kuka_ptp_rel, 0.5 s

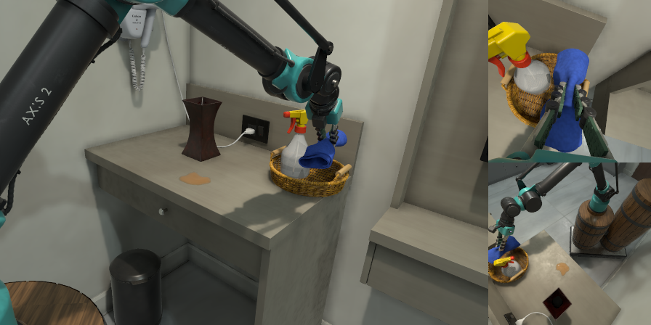R joints -36 38 116 13 52 160, 901 524 161, 39 51 -77, 79 -61 0, 15. Camera 519 -390 462, 14 92 -38, 99 -13 7

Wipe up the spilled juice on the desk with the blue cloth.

PTP_REL {A1 4.07, A2 -10.80, A3 5.37, A4 14.31, A5 7.64, A6 -25.31}
GRIP(8.4)
